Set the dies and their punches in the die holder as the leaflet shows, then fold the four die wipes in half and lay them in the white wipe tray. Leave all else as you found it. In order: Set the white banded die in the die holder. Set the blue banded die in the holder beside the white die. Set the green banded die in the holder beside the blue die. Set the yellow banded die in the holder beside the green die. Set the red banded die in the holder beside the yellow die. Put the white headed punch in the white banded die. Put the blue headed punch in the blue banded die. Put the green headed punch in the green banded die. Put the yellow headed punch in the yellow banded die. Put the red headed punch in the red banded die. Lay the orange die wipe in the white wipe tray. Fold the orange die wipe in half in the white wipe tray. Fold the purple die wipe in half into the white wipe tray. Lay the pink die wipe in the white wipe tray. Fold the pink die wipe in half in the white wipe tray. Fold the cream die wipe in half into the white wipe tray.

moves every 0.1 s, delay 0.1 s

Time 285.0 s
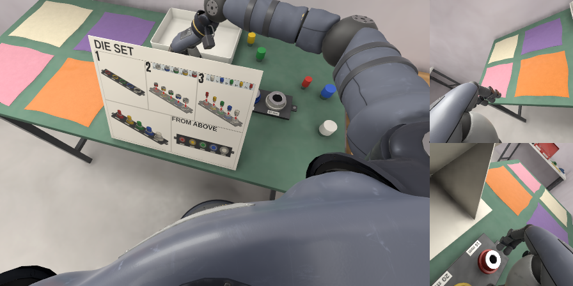C565 R482621377500600500400500507054t515512624i524581625m506582625r490540566l479539559e574567337 L364560297500600500533500406096t515512623i521394624m504394625r487393622l472396602e365557209 E480566

R539498492500500500500
R539499491
R539499491
R539498492e534493484
R540498492e533490483
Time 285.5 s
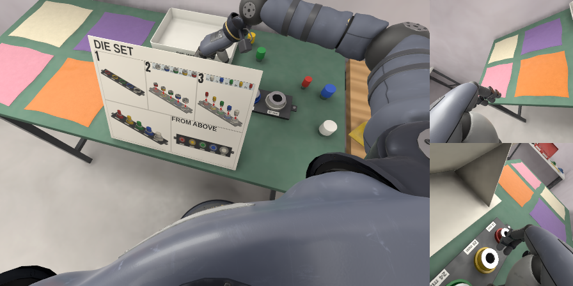C565 R504620372500600500400500507054t515512624i524581625m506582625r490540566l479539559e594565329 L364560297500600500533500406096t515512623i521394624m504394625r487393622l472396602e365557209 E480566

R540498492500500500500
R539499491
R539499491
R539499492
R539499492
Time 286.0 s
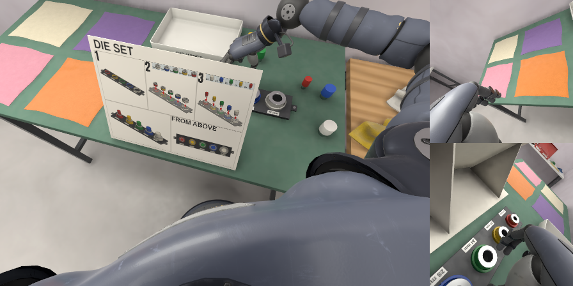C565 R526619367500600501400500507054t515512624i524581625m506582625r490540566l479539559e610561318 L364559297500600500533500406096t515512623i521394624m504394625r487393622l472396602e365557209 E480566

R539499490
R538498488500501500500
R537499484t500499500i500501500m500501500
R535499480
R533500478
